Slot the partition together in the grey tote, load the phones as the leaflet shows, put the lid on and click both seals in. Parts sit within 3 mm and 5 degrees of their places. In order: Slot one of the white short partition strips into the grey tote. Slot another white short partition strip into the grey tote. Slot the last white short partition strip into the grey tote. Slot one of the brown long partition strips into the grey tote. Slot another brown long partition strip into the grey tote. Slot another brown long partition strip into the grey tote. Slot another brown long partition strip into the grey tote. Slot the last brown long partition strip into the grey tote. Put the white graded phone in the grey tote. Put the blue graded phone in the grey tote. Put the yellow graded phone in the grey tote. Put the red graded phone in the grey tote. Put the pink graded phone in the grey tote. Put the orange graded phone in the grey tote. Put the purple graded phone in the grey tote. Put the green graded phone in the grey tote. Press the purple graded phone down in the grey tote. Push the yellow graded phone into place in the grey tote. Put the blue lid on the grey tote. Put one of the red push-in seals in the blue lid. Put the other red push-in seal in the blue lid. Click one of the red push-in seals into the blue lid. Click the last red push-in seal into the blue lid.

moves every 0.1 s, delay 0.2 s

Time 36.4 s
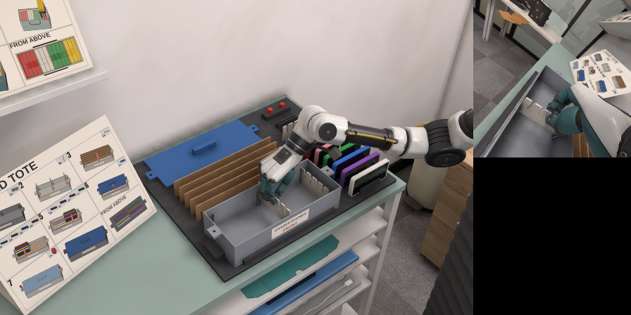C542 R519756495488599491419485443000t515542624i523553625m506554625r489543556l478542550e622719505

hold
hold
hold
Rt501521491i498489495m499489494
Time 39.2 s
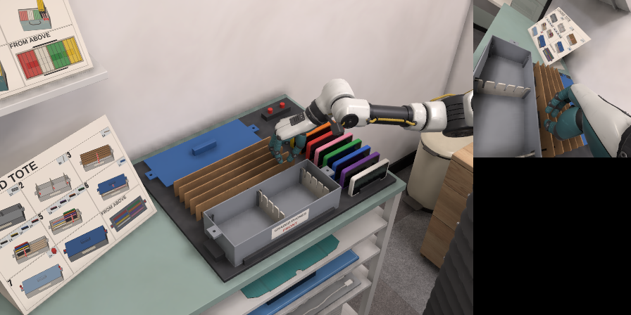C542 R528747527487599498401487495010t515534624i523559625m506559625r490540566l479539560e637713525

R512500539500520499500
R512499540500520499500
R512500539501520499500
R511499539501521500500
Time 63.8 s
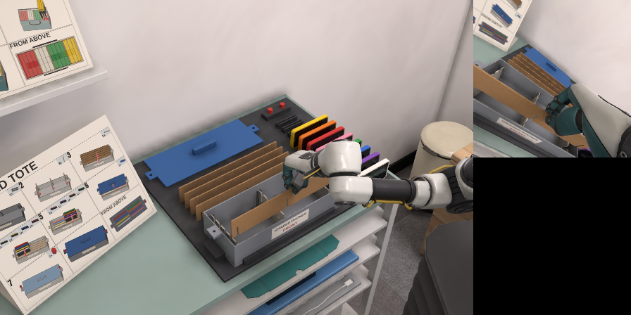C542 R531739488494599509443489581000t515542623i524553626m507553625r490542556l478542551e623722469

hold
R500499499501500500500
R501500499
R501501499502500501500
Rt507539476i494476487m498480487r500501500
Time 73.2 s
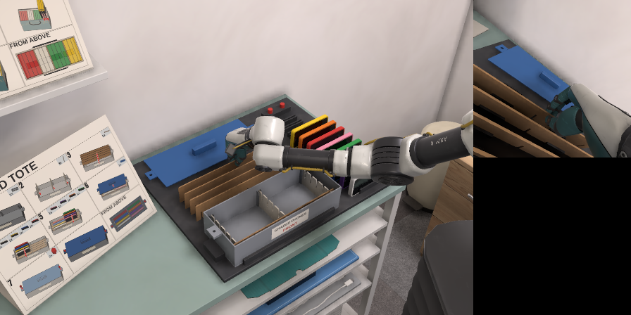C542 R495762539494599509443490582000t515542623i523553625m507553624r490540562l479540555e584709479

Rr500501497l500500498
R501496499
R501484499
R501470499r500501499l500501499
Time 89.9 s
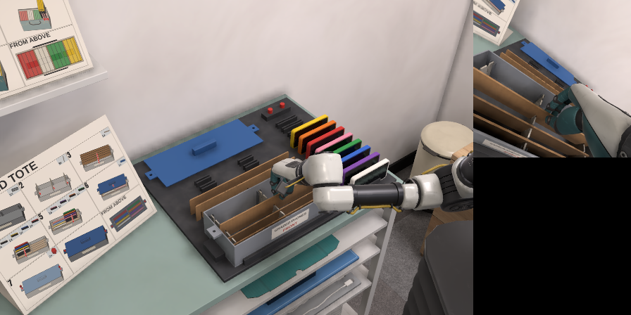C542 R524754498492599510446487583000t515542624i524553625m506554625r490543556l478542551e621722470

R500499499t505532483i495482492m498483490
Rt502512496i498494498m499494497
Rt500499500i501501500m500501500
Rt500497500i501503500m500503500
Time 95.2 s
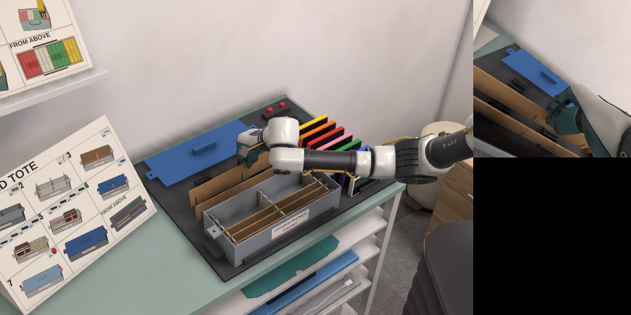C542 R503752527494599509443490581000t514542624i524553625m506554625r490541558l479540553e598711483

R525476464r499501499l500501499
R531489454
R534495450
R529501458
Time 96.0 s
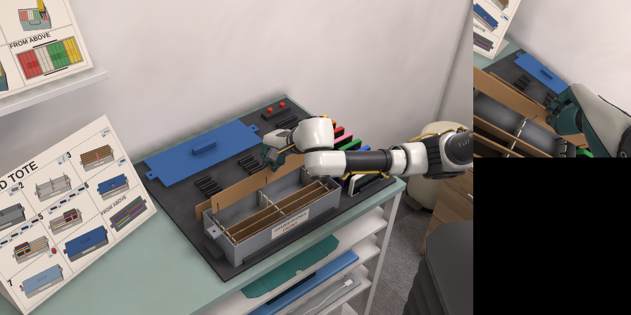C542 R519737505494599509443489581000t514542624i524553625m506554625r490542556l478541551e614713485

hold
hold
R500498498500500501500
R500499497501500501500
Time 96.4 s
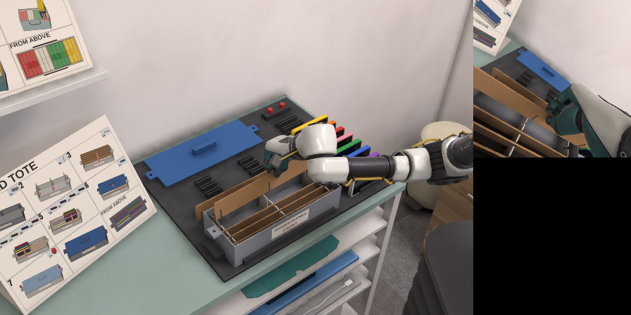C542 R520740503494599508443490581000t514542624i524553625m506554625r490542556l478541551e616714483

hold
R500500498501501501500
R500500499502501502500
hold
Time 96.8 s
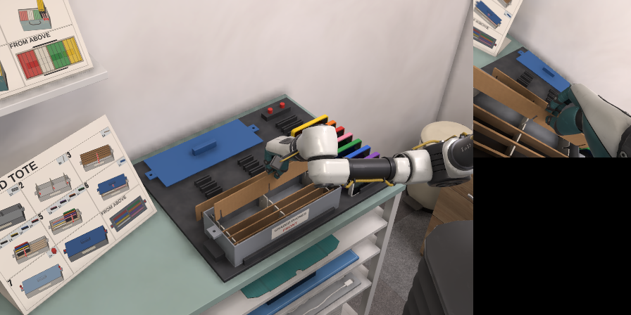C542 R520740503494599509443489581000t514542624i524553625m506554625r490542556l478541551e616715482

R501500498502500502500
R500500498
R500503497501501501500
R500504498501501501500
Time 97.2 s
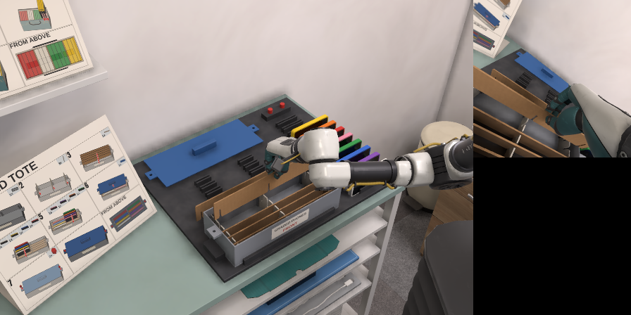C542 R520740503491599512444485582000t514542624i524553625m506554625r490542556l478541551e617715481

R500507498
R500508499
R500509499i494476487r500501499
R500508499
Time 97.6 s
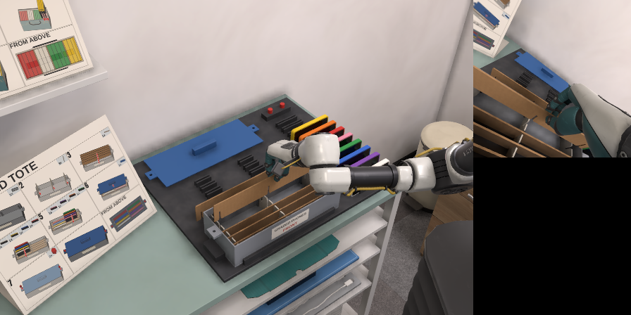C542 R520743502490599512445484582000t514542624i524553625m506554625r490542556l478541551e617717479

hold
hold
hold
R500502499
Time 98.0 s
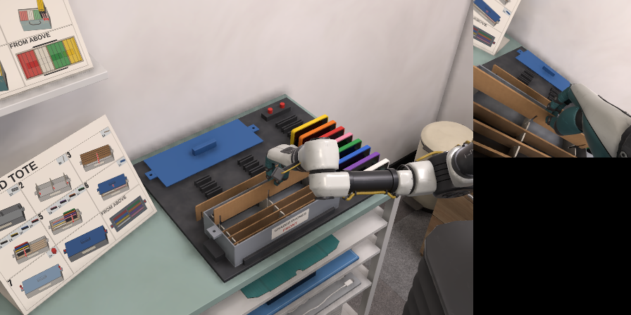C542 R520746502490599512445484582000t514542624i523553625m506554625r490543556l478541551e618718477

R500505500
R500509500
R500510499
R500512498
R500513498
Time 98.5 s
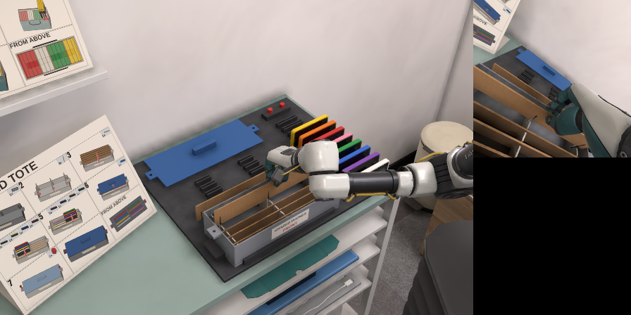C542 R520748503490599512445484582000t514542624i523553625m506554625r490543556l478541551e618718476

R500513499
R500512499
R500508499
R500503499
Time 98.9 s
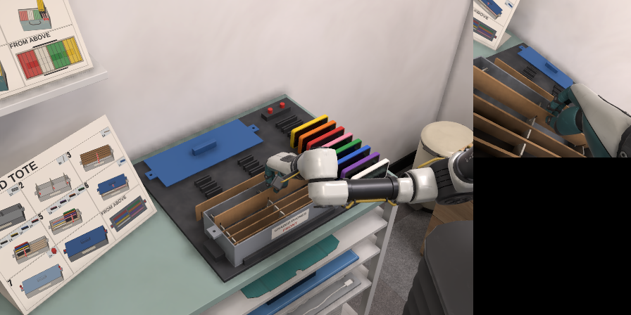C542 R520753502490599512445484582000t514542624i523553625m506554625r490543556l478541551e619720473

hold
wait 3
R500498500
Rt508539476
hold
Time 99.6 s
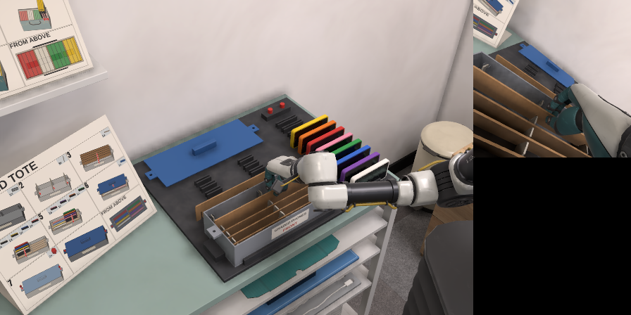C542 R520756503490599512445484582000t514542624i523553625m506554625r490543556l478541551e619720472

hold
Rt504522490i497487494m499489494
Rt499500500i500499500m500499500
Rt500498500i500502500m500502500
Rt500497500i500504500m500504500
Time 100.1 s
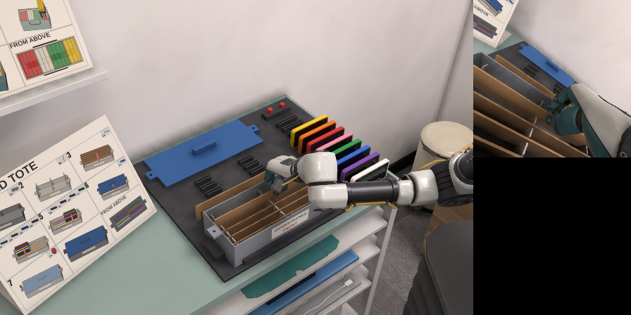C542 R520755503490599512445484582000t514541624i523553625m506554625r490543556l478541551e619720473

Rt501495499i500506499m500506499r500499502l500499501
Rt501495500m500505500r501497503l501498505
Rt501497500i500502500m501501500r500498506l500499504
Rr500499504
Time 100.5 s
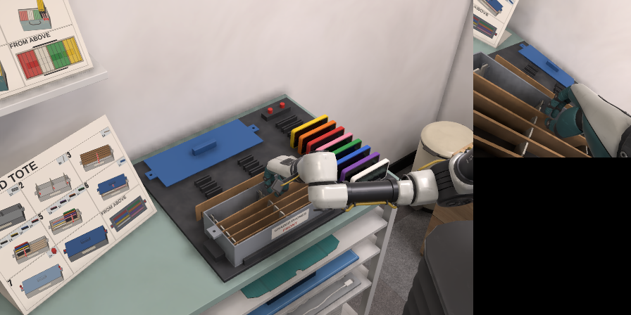C542 R520755503490599512445484582007t515537624i524558625m506559624r490542557l478541551e619720473

Rm500499501l501499504
Rr500500502l501499504
R499492500r500500502l501499504
R497480503r500500502
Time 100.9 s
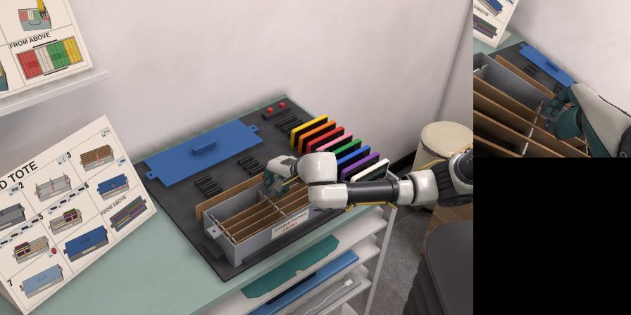C542 R520755503490599512445484582010t515535624i524559625m506559625r490540561l478539556e619720473

R490474513499500499500r500500502
R479479528498499498500r500500502
R472493539498499497500r500500502
R469505542498499498500
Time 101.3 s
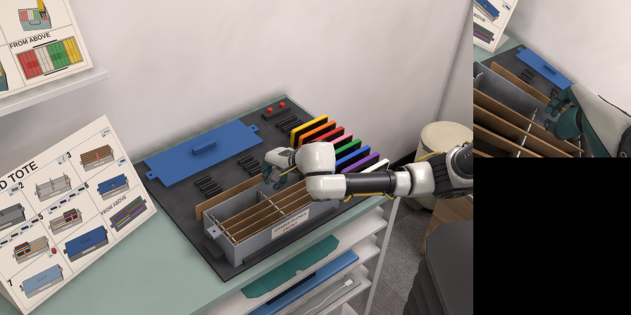C542 R518749506491599512445485582010t515534624i524559625m506559626r490540564l479539559e618718477

R475515533498499498500
R485520520
R494518507
R499510501
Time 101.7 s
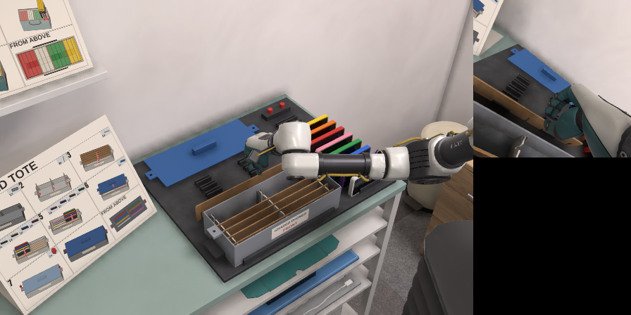C542 R507752521494599508443490581010t515535624i524559625m506559626r490540566l479539559e606713483

hold
R501499499
hold
hold
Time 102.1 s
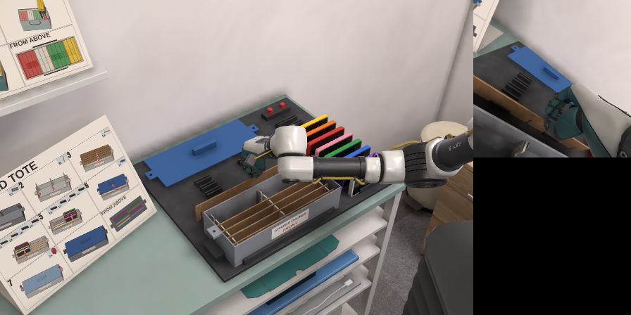C542 R507756522494599509443489581010t515535624i524559625m506559626r490540566l479539559e603714481

hold
R500505498
R500511498
R500515498
R501513499
R501508499
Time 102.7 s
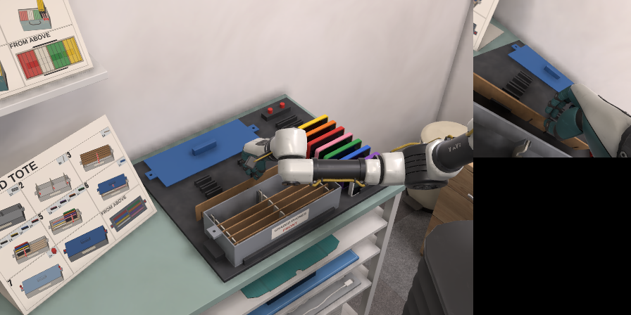C542 R507758521494599509443489581010t515535624i524559625m506559626r490540566l479539559e603715480

hold
R500499499
hold
hold
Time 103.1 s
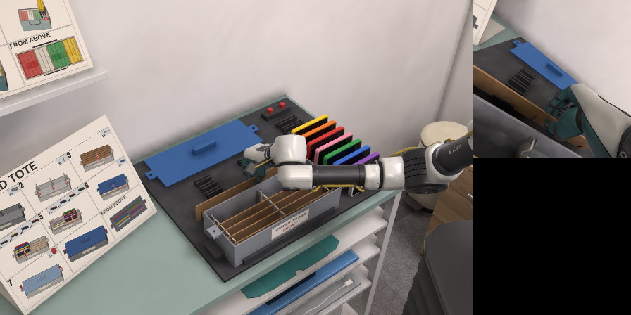C542 R507762521494599509443489581010t515535624i524559625m506559626r490540566l479539559e603716478

Rt500503500i500496500m500494499
hold
Rt500503501i500495500m500495500
Rt500503500i500495500m500496500
Rt500504500i500495500
Rt501508497i499497498m500496498
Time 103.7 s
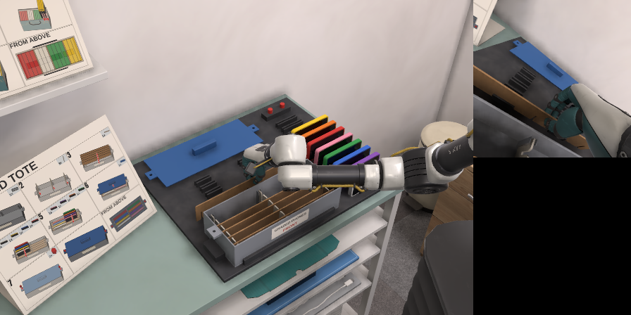C542 R507762521494599509443489581002t515537625i524554625m506554625r490540566l479539559e603716478

Rt503525489i497490495m499489494r500500498l500501498
Rt505539478i495483490m498483488r500500497l501500497
Rt506540475i495480489m498480487l501500497
Rt506540475i495480489r500500497l501501497
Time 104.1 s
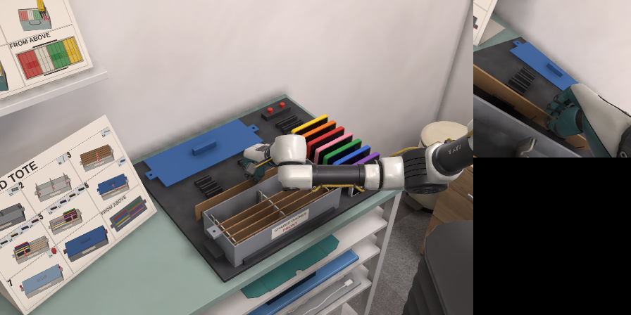C542 R507762521494599509443489581000t515539624i523553625m506552625r490540565l479539559e603716478

Ri493481490r500500497l501500497
Rt506539476i494480490m498480487l500500498
Rr500500497l500500498
hold
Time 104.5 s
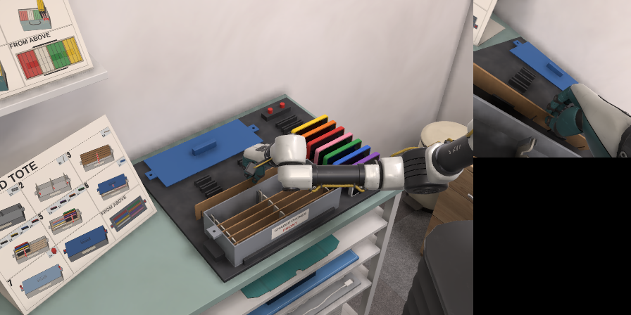C542 R507762521494599509443489581000t515541623i524552625m506552625r490540561l479540555e603716478

R500491499
R500479499i494480489r500501498l500501498
R500466499
R501457499
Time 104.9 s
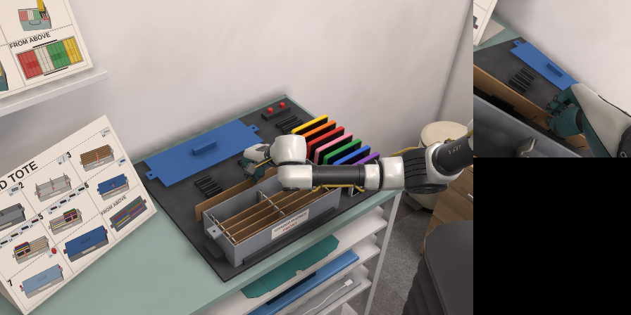C542 R507762521494599509443489581000t515541623i525552625m506552625r490540559l479540553e603716478

R503453496i495479489r499501499l500501499
R506452491500500499500
R513461480
R522474468r500502499
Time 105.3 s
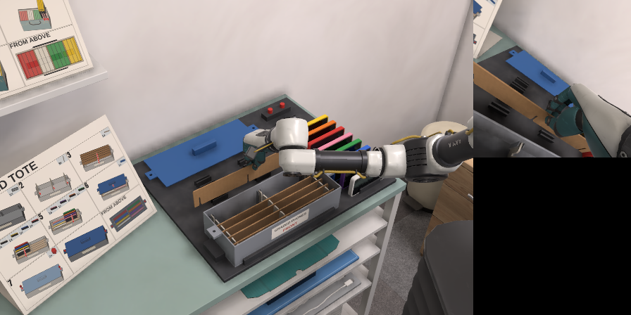C542 R507747521493599509443489581000t515541623i523552625m506552625r490541557l478541551e604712485

R525491464
R519504472
R510509484
hold
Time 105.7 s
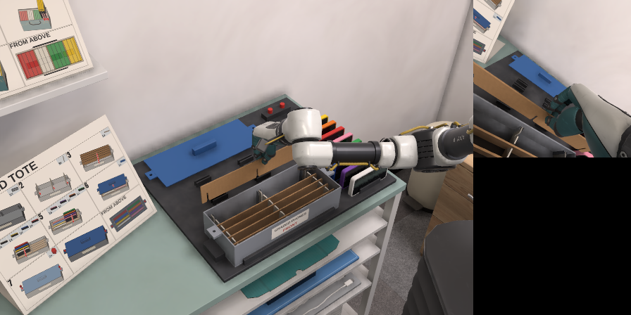C542 R514737512494599509443489581000t515541623i523552625m506552625r490543556l478541551e610710488

R500502498
hold
hold
hold
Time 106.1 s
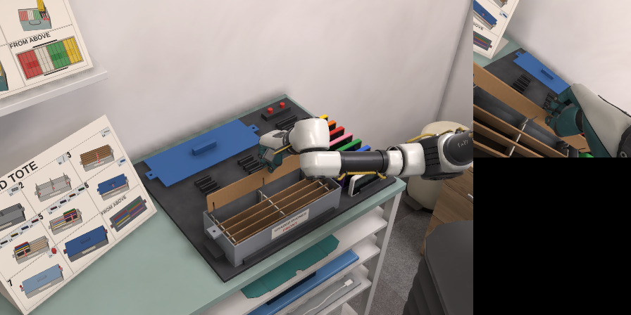C542 R516739508494599509443490581000t515541623i523552625m506552625r490543556l478541551e613712485

R501499498500499501500
R501500498501499502500
R501500499501498502500
R500500499
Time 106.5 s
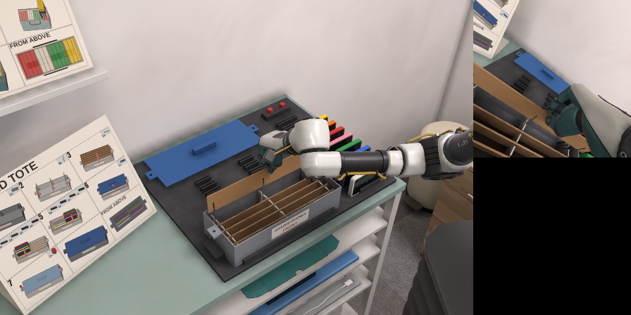C542 R517740508493599509442489581000t515541623i523552625m506552625r490543556l478541551e614712485

R500500499501499501500
R500501499501499502500
R500503498
R500506499
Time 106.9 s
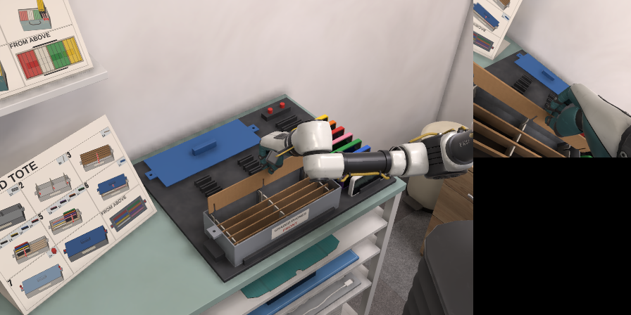C542 R517741508492599510441487580000t515541623i523552625m506552625r490543556l478541551e615712486

R500508499
R500509499
R500509498
R500506499
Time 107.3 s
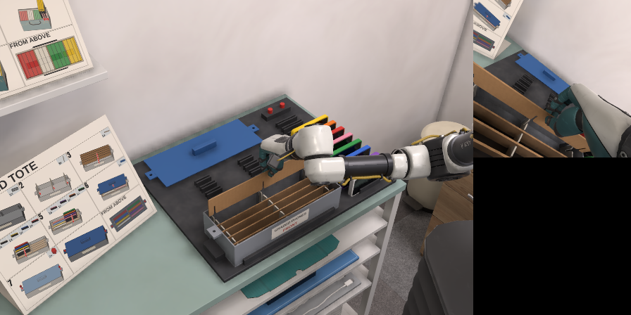C542 R517743508490599510441486579000t515541623i523552625m506552625r490543556l478541551e616713485

R500502499
Rt505538477
hold
hold
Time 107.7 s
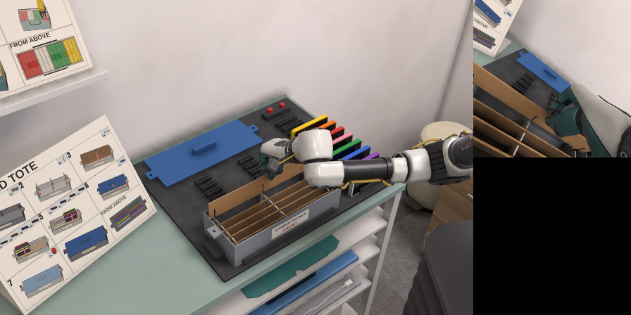C542 R517746508490599510441486579000t515541623i523552625m506552625r490543556l478541551e616714483

R500501499501500500500
R500505499
R500508499
R500509499
R500510499
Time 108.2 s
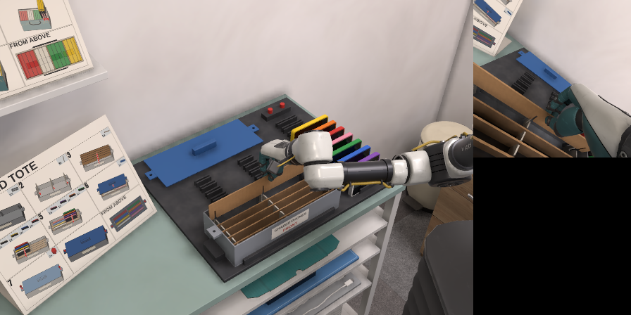C542 R517747508490599511441486579000t515541623i523552625m506552625r490543556l478541551e616715482

R500512499
R500512499
R500511499
R500507499
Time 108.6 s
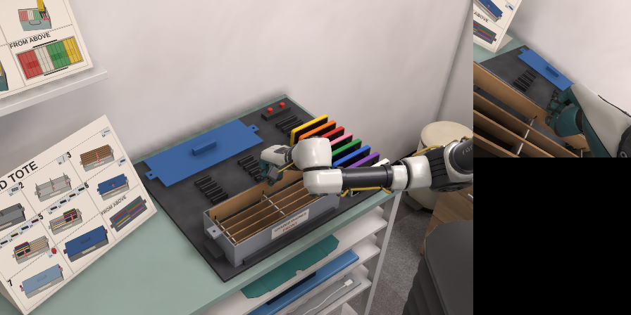C542 R517752508490599511441486579000t515541623i523552625m506552625r490543556l478541551e617716480

hold
Rm498479486
hold
hold
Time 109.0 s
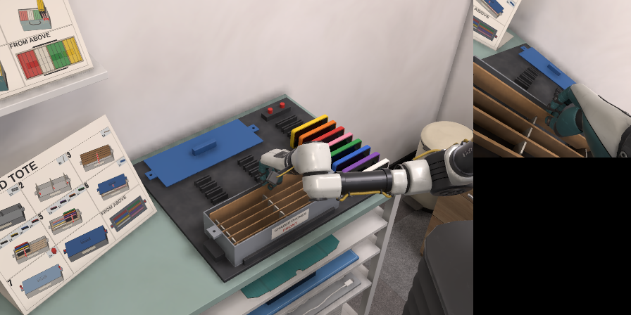C542 R517755508490599511441486579000t515541623i523552625m506552625r490543556l478541551e617717478

Rt502521491i498489495m499489494
Rt499500500i499500500m499500500
Rt500498500i500502500m500502500
Rt500497500i499504500m500504500
Rt500497500i500504500m500504500
Rt500498499i500503500
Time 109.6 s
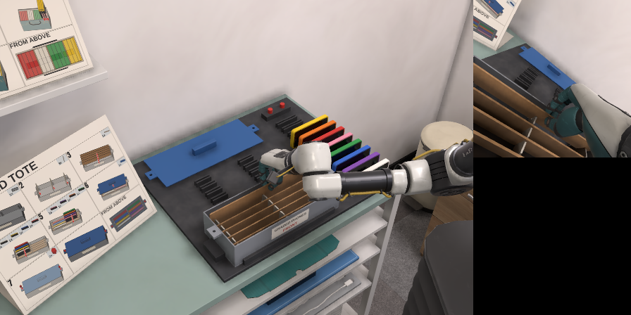C542 R517755508490599511441486579000t515538624i523554625m506553625r490543556l478541551e617717478

Rm499503501
Rt500500499m499504501
hold
Rm500504501
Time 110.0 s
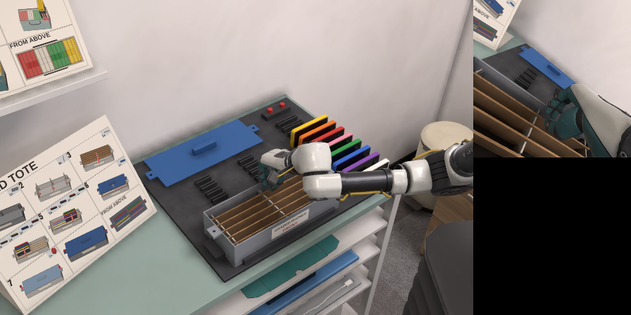C542 R517755508490599511441485579006t515536623i523557625m506555624r490543556l478541551e617717478

R500492499t500500501
R500480499m501504502
R502470504502498497500r500499501l500500501
R508468513504496492500i500501500r500498504l500499503
R514474521506494487500t500499500m500500499r500499503
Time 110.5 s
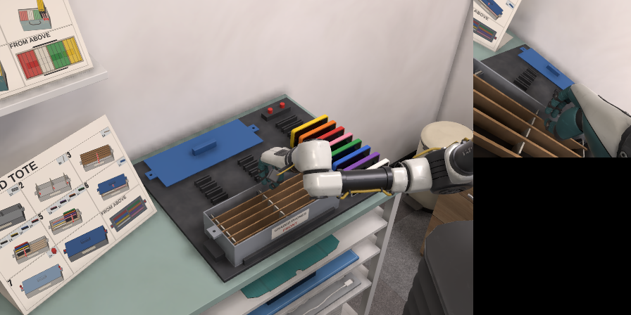C542 R517752508490599511441485579008t515536624i523557625m506559625r490543556l478541551e617716480

R517483526507494484500r500498506l501498506
R516491524506494485500r500500504l500500504
R513494519505496488500r500500504l500500503
R509496511504497493500r500500502l500500502
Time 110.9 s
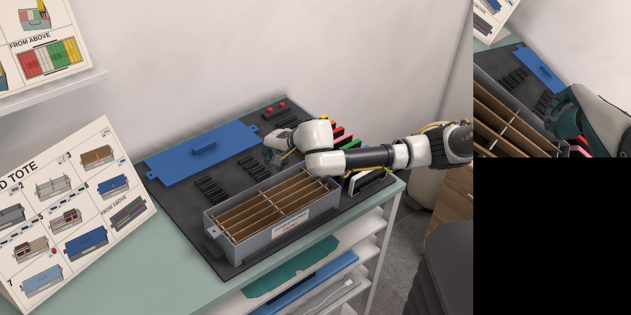C542 R522742515503598517434489574009t515535624i523558625m506559625r490541560l478540554e617707491

R504497505r500500502
R501498501501499499500
Rr500500502l501500501
hold
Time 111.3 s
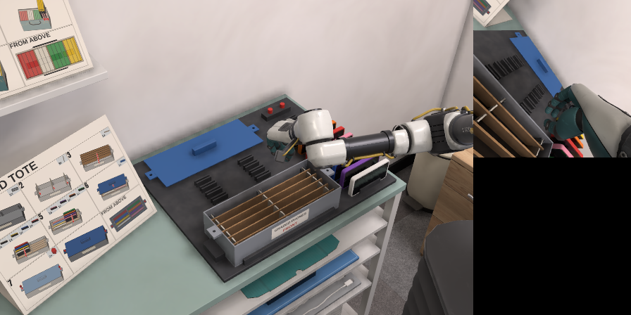C542 R526741521513596523430493571009t515535624i523558625m506559625r490541564l478540558e618702496

Rr500499501 B499501499
B493505494
R500498498 B482512485
B469520475
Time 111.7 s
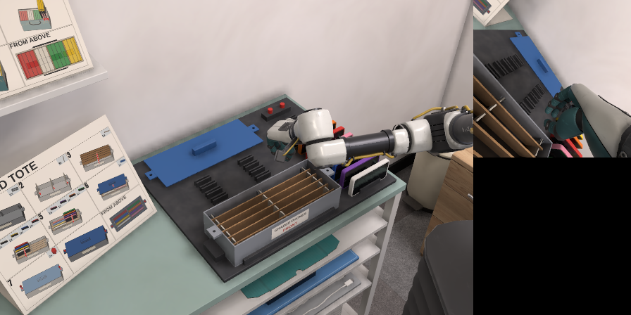C542 R526741521514596523430493571009t515535624i523558625m506559625r490541566l479540559e618702497

B461527468
B457530464
B458529465
B465523471
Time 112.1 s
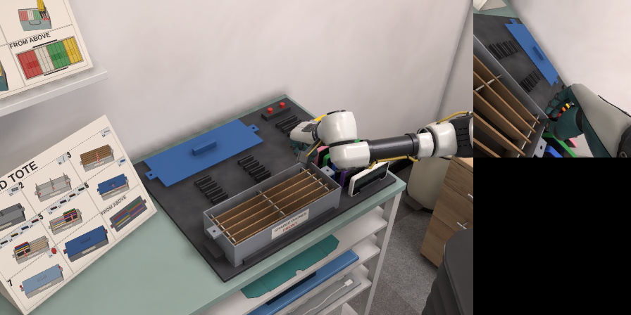C542 R546741520515596522434493575009t515535624i523558625m506559625r490540566l479540559e637701490

B476516480
hold
hold
hold
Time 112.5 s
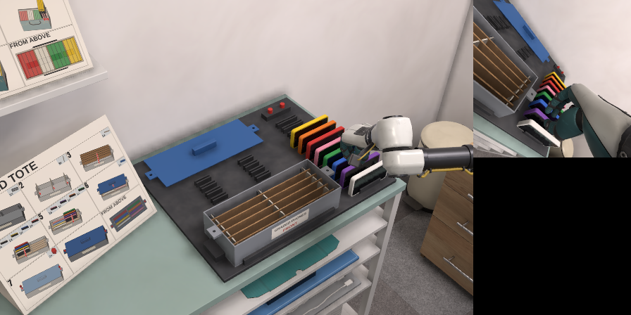C542 R574740515516596521441492580009t515535624i523558625m506559625r490540566l479540559e659702477

hold
hold
hold
hold
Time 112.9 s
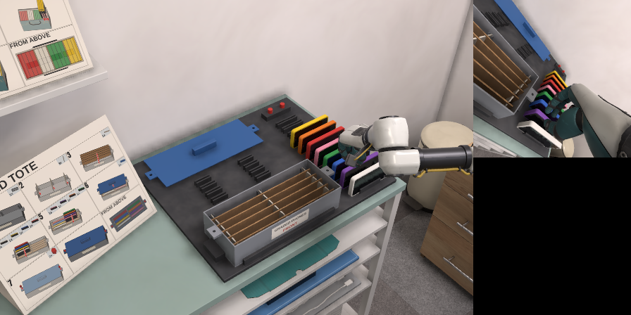C542 R572742517517596520441494581009t515535624i523558625m506559625r490540566l479540559e659702477

hold
R498500500
hold
hold
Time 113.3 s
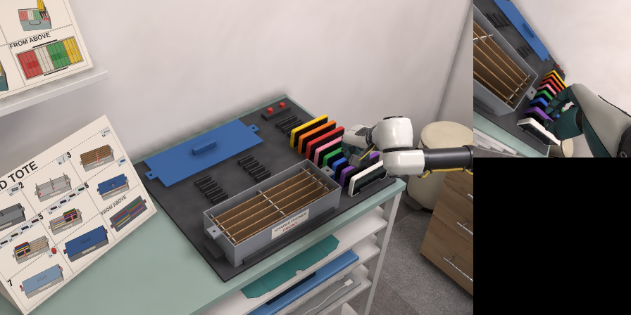C542 R573741515517596521441493580009t515535624i523558625m506559625r490540566l479540559e660702477

R508506505499500501500t500496500i500504500m500504500
R517515512498500502500
R527522520498500503500
R529523522498500503500t500499501m500501501
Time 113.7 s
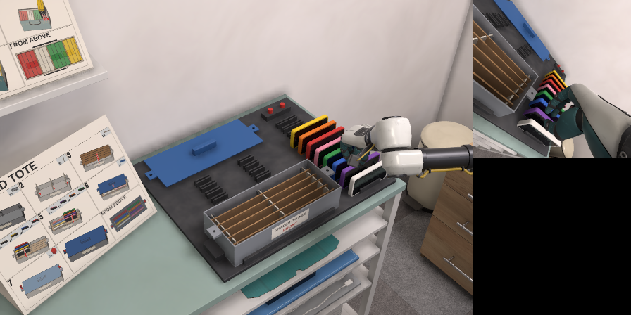C542 R573742516516597520441493580011t515534624i523559625m506560625r490540566l479540559e661701478

R526520518
R520515513499500501500
R512507507
R504501502
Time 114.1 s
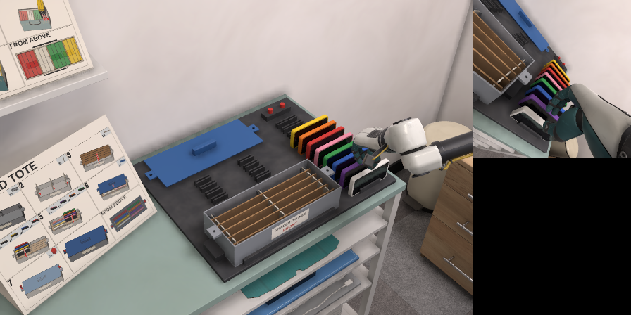C542 R584751524513597518441493581017t515531624i523562625m506563625r490540566l479540559e670683488

hold
hold
hold
hold
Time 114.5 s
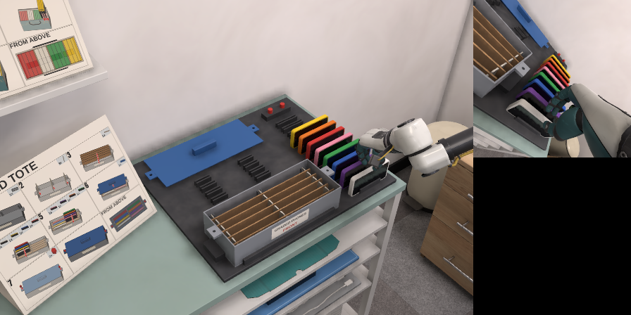C542 R587753526513598518441493581017t515531625i523562625m506563626r490540566l479540559e671678490

hold
R501499500
hold
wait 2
R500504500
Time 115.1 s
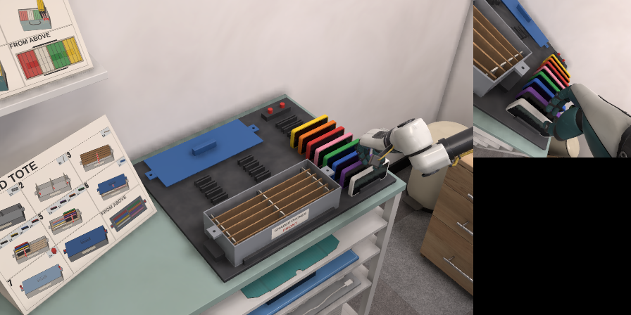C542 R587753526513598518441493581017t515531625i523562625m506563626r490540566l479540559e671677490

R501510500500501500500
R501514499
R500512499
R500508498
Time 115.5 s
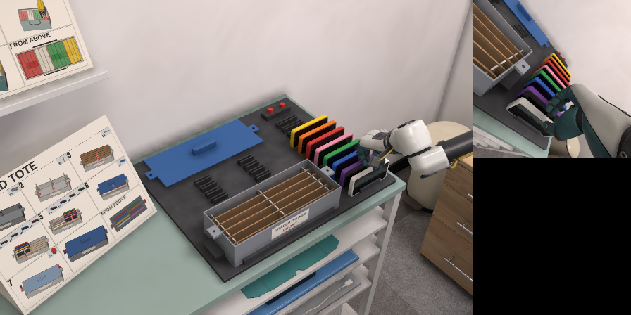C542 R587755527513598517442494581017t515531625i523562625m506563626r490540566l479540559e672682488

hold
hold
R499500500500500500500
hold
